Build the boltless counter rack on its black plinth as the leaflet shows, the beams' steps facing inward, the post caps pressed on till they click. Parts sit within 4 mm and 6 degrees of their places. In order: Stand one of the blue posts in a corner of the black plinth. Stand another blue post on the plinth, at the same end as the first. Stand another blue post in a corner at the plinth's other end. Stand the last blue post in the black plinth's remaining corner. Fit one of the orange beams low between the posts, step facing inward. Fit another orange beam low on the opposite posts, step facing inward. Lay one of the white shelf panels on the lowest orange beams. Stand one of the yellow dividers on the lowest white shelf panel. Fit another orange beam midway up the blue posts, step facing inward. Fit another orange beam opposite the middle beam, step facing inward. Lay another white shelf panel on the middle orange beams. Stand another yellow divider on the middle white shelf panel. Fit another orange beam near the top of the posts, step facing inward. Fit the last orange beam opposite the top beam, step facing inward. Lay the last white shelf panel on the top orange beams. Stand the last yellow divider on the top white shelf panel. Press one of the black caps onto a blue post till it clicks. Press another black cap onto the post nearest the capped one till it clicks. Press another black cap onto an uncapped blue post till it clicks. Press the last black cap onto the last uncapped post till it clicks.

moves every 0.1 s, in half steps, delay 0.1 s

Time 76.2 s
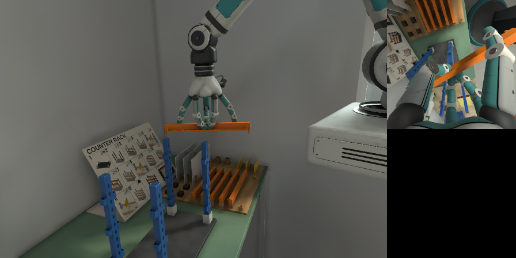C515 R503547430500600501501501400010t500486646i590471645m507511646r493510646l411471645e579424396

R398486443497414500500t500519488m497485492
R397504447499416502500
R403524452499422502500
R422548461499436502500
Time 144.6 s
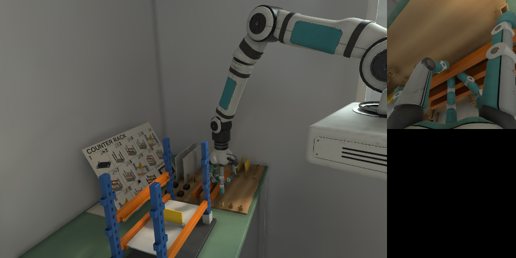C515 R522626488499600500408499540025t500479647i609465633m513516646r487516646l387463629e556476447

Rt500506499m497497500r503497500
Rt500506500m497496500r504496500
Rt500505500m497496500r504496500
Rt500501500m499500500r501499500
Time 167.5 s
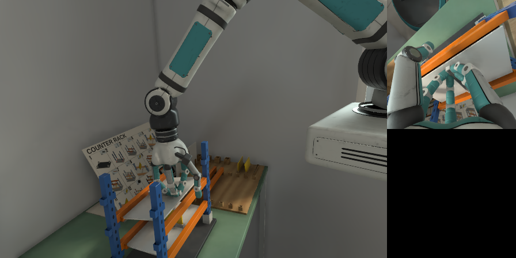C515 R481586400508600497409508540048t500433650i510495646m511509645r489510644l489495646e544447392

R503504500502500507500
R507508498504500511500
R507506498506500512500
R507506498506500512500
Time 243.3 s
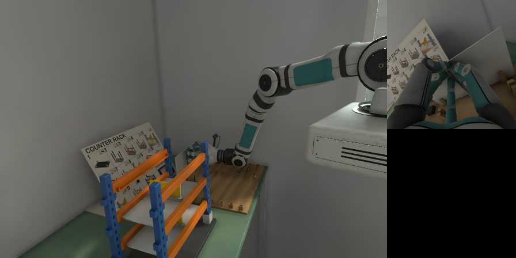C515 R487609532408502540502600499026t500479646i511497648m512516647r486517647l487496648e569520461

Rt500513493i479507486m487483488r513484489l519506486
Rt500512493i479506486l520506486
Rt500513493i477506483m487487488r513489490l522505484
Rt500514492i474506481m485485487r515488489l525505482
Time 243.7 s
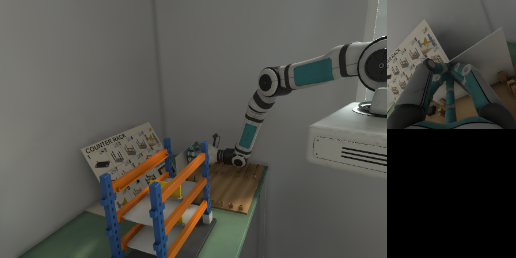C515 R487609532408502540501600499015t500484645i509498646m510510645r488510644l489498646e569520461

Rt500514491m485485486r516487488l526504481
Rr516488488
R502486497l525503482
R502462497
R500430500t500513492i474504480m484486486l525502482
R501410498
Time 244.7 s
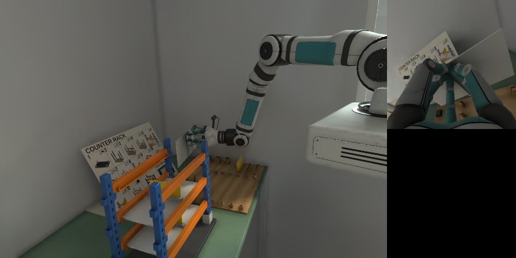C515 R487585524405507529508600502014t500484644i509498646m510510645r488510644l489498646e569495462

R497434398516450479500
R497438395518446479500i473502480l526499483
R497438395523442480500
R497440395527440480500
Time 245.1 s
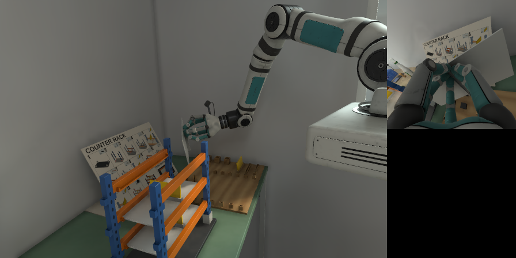C515 R486571500403521494520596520014t500484644i509498646m509510645r488510644l489497646e572474457

R495440394532438481500i472502480m483487487r519491489l526498483
R494440392534436481500
R495440391539434482500
R495440391540434483500i472501479m482488487r520492488l526497483
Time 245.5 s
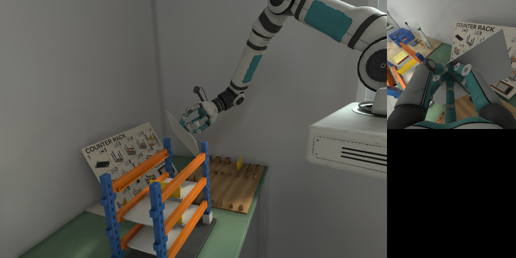C515 R485559476418541460517584552014t500484644i509498646m509510645r488510644l489497646e571457447

R492440391543432483500
R493442390548428483500
R493444387551426486500
R492446384550424487500i471500479r521493488l526496483
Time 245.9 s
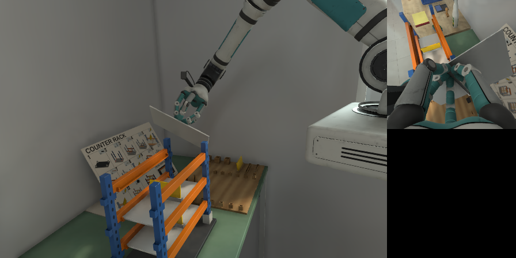C515 R484546448456571444486556582014t500484644i509498646m509510645r488510644l489497646e568440425

R491450383551422489500
R492456381553420490500
R492468378553418490500
R493482377550418490500i470500478m481489487r522494488
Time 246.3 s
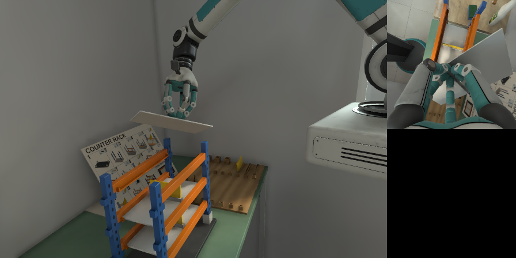C515 R483538422493592462440526576014t500484644i509498646m509510645r488510644l489497646e567432405

R494502385546424492500
R498526400539434495500l527495482
R501544428528452496500
R502554464514476498500
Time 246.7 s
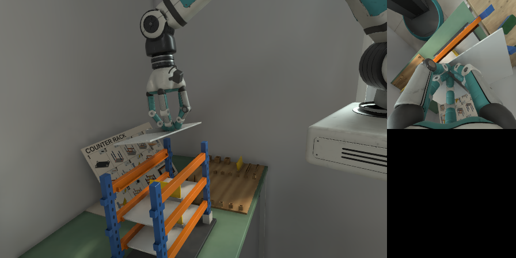C515 R482543401510599493411512543014t500484644i509498646m509510645r488510644l489497646e563431391

R502542487504492501500i470499477m481490487r523495488l527494482
R504518498
hold
hold
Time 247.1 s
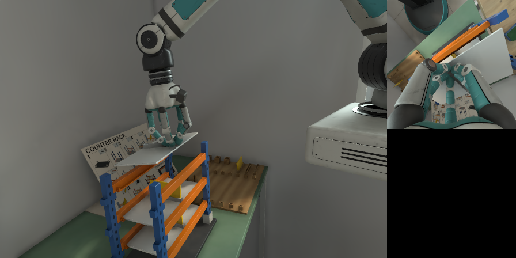C515 R482549400510599496409511540014t500484644i509498646m509510645r488510644l489497646e561433390

hold
Ri469498476m480491487r524496488l527494482
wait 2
R503496502
Rt499514491l527493482
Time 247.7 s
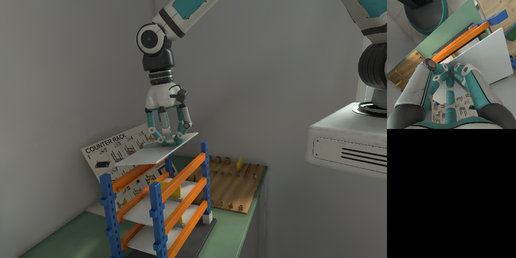C515 R482549399510599495409511540014t500484644i509497646m509510645r488510644l489497646e561432390

hold
hold
R506514499
R507532498500498500500
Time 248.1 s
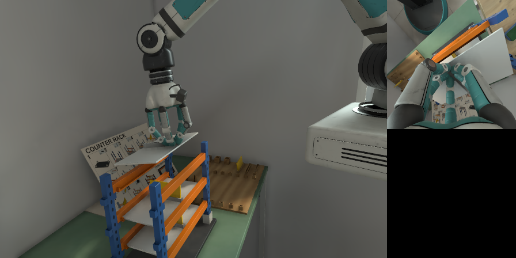C515 R482550400510599495409511540014t500484644i509497646m509510645r488510644l489496646e561433390

R507540498m479492487l527492482
R506538499
R504530501
R503522500
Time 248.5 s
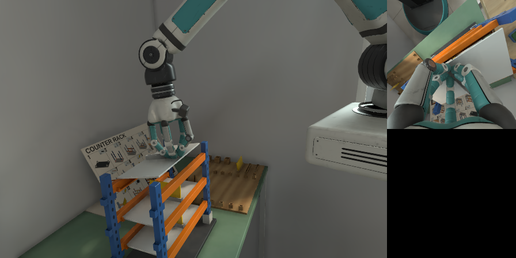C515 R483559399511599495409512540014t500484644i509497646m509510645r488510644l489496646e557436391

R502518501
R499516502
R498516503
R496512502
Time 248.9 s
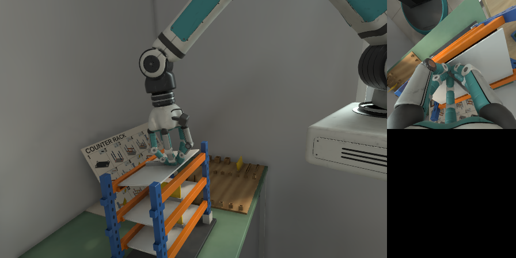C515 R482563400511599495409512540014t500484644i509497646m509510645r488510644l489495646e555437391

R499504502
hold
hold
Rt499514492m478493488
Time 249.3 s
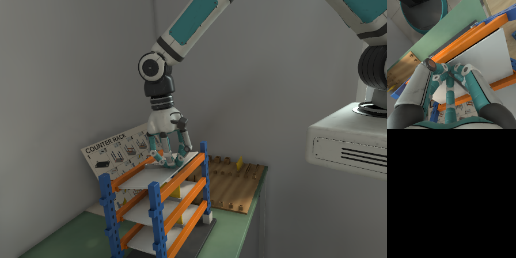C515 R481565400511599495409512540014t500484644i509497646m509510645r488510644l489495646e553438391

Rt500499498l527497482
Rt500493499i480499487m486496493r515497493l517498490
Rt500483506r515498494
Rt500483505
Rt500483505m486497494
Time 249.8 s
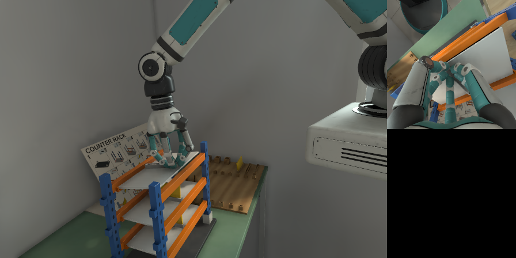C515 R481565400511599495409512540021t500473647i509496646m509509645r488510644l488495646e553438391

Rt500482503
Rt500482502i487500493m492498497r509499497l511499494
Rt500482501
Rt500482500
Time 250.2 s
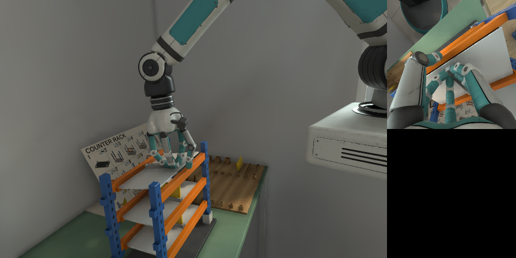C515 R481565400511599495409512540034t500453651i509496646m510509645r488510644l488495646e553438391

hold
hold
hold
hold
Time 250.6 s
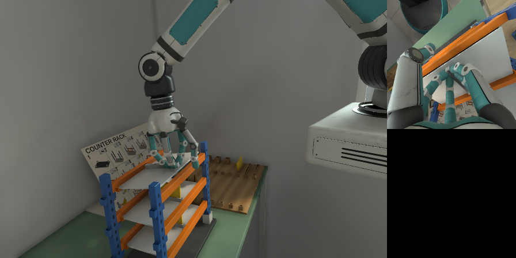C515 R481565400511599495409512540046t500436651i509496646m510509645r488509644l488495646e553438391

R499498502
R496498502500502500500
R502500501500502503500
R506504499503500510500
R508506499506500512500
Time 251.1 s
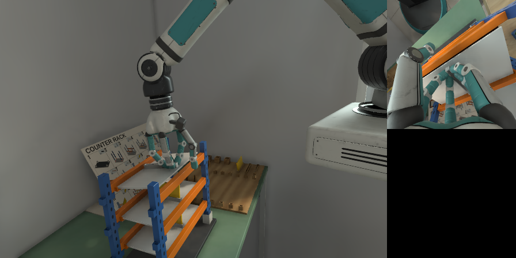C515 R480565400510599495409511540046t500435651i509496646m510509645r488509644l488495646e553439392

R510508497506500512500
R508508496504500511500
R507506498504500511500
R508506499504500511500
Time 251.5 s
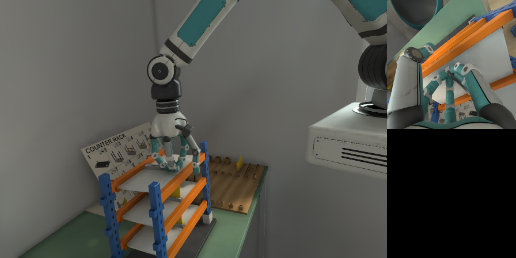C515 R481568400501600499409502541046t500435651i509496646m510509645r488509644l488494646e556436390

R510506497504500511500
hold
hold
hold
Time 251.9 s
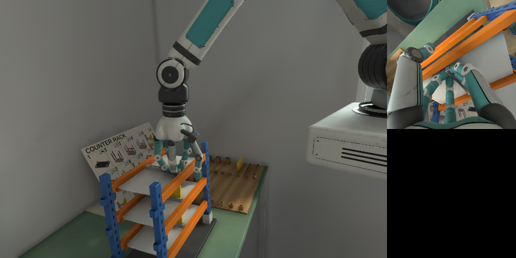C515 R482569399495600502409494540046t500435651i509496646m510509645r488509644l488494646e558435389

hold
Rt500493496i505498500m503504500r497504500l495498500
Rt500482496
Rt500484497m503504500
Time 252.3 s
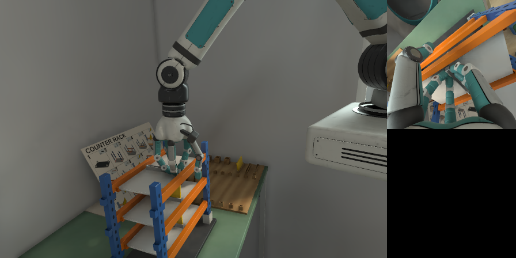C515 R482569399495600502409495540051t500432649i511495646m511510645r486510644l486494646e557435390

Rt500492499i505499500m503504500r498504500l495499500
R503500500t500494499i505499500m502505500r499505500l495499500
Rt500495500i505499500m501505500r499507501
Ri506499501m502506501r498508502l498500501
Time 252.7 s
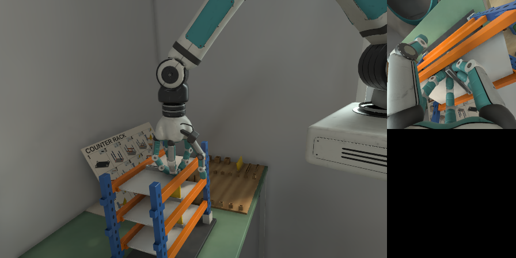C515 R482569399495600502409494540068t500418647i516494646m514515645r484516644l480492646e557435389

Rt500495499m503507501r497508502l499501501
Rt500493498m504507502
Rt500493498i501500500m503505501r499503501l499501500
Rt500494498l499501500
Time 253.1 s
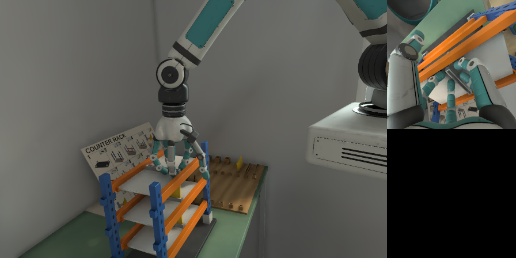C515 R482569399495600502409494540085t500409646i521493647m517523646r482524646l479493647e557435389

Rt500495498l498501500
R503496500t500507501m499499500r501500500l499500500
R504484501t500520502m497496500r503497500
R505466504t500523502l500499500
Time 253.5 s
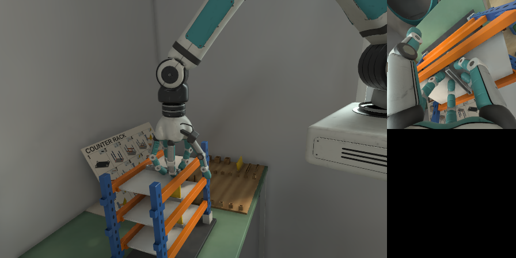C515 R482569399495600502409495540084t500410645i521493647m518524646r482524646l478494646e557435389

R513444522500506500500t500519500m497496500r503496500
R526430545500514500500t500513500m497496500r503496500
R541440576497524500500t500511500
R554462598497532500500t500511500
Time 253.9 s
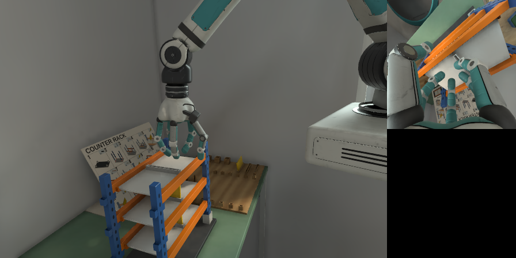C515 R486557406494600502412494547061t500434647i521493647m514519647r486520646l478493646e565430390

R557480611498534499500t500511500
R557492611500534497500t500511500
R557500611498534499500t500511500r500499500
R558506609498536499500t500511500
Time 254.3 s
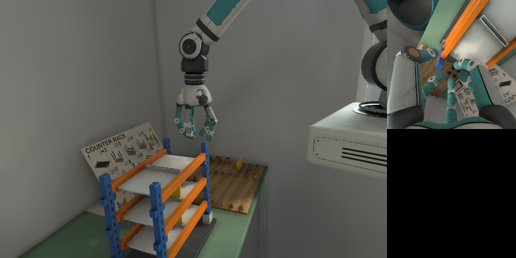C515 R498553431495600501427496568049t500447647i521493647m513518647r487519646l478493646e573427397

R558514609501536498500t500512500
R558522609501536498500t500512500
R556530608498536499500t500512500
R555536607498536499500t500511500
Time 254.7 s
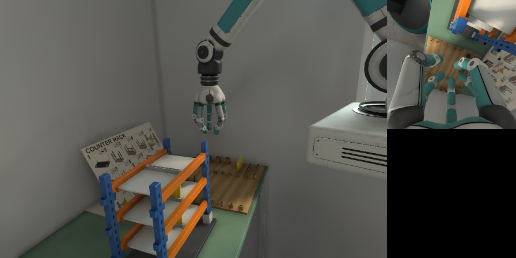C515 R510557455497600501449498586039t500462647i521493647m513518647r486518646l478493646e575428407

R554542604501536498500t500511500
R554548601501536498500t500508500
R552554597500536500500t500504498i493502497m496494497r505494497l508503497
R550560596500536500500t500501500i501500500m500501500r501500500l501500500
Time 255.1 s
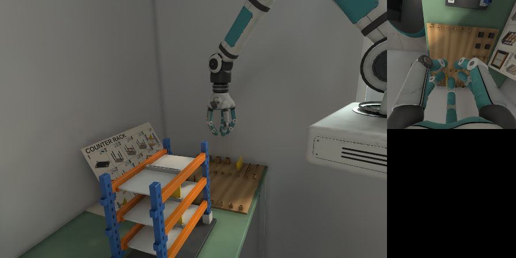C515 R522568478498600500475499597031t500474647i521493647m513518647r487518646l478493646e574434420

R547564593501536498500t500501500i501500500m500501500
R547568591501536498500t500507497i493502496m495494496r504494496l507502496
R547570588501534498500t500501500i502499501m501501501r498502501l498500501
R547572588501534498500i501500500m501500500r499500500l499500500
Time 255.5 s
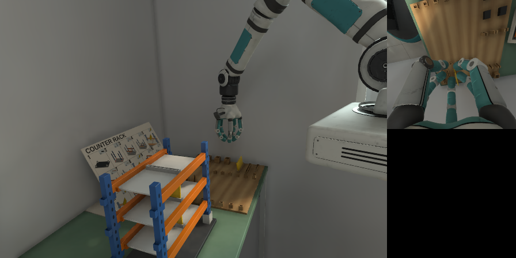C515 R532583499499600500502500600022t500478645i517495644m510514644r490514644l483494644e573446436

R545572584501534498500t500504498i494502497m497495497r504495497l506502497
R543570580500532500500t500499501i503499501m502503501r498503501l497499501
R539570575502528501500t500501500i499500500m499500500r501500500l501500500
R535568567503526500500t500505498i494502497m496495497r504495497l506502497
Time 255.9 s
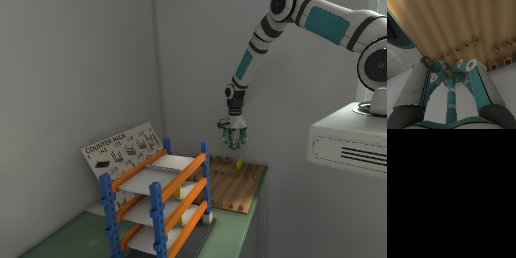C515 R542599517499600499527501596022t500479645i517495644m510514644r490514644l484495644e574462451

R524558548501520498500t500500501i504499502m502503502r498503502l496499502
R516546529501512498500
R508526513
Rt500498501
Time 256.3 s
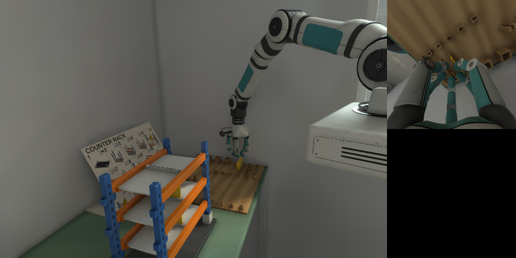C515 R547611527500600499540501592025t500479646i520494646m512516646r488516646l481494646e576477460

R500496497502500501500
hold
R500502497
R497520500498500493500
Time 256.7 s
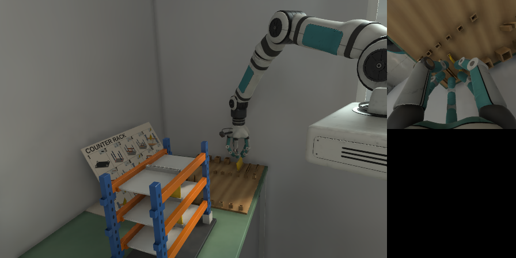C515 R547611527500600500540500592028t500478647i521493647m513518647r487518647l479493647e576477460

R494540501494500485500
R490550500493500482500
R492546501495500484500
R496526499497500490500
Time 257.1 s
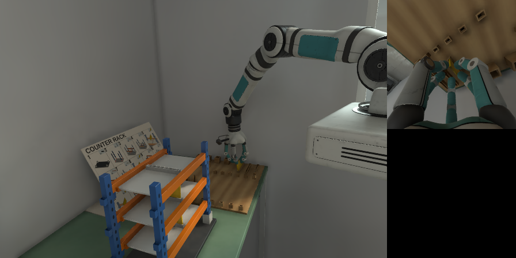C515 R545621528510599496540500592028t500477647i521493647m513518647r487518647l479493647e572488462

hold
hold
hold
hold
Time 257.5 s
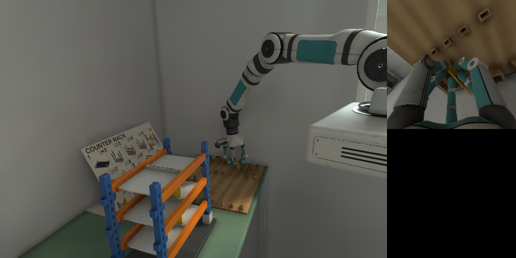C515 R545623528513599495540500592028t500477647i521493647m513518647r487518647l479493647e571493462

hold
hold
R500498497
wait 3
Rt500504500i497501500m498497500r502497500l504501500
Rt500505500i495501500m497496500r503496500l505501500
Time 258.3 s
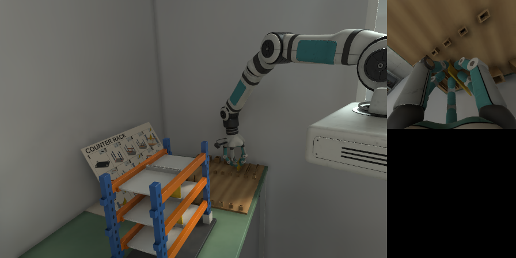C515 R545623527513599495540500592028t500477647i521493647m513518647r487518647l479493647e570493462

Rt500505500m497495500r503496500l505502500
Rt500505500i495502500m497495500r503495500l506502500
Rt500505500i495502500m497495500r503495500l505502500
Rt500505500i495502500m497495500r503495500l506502500
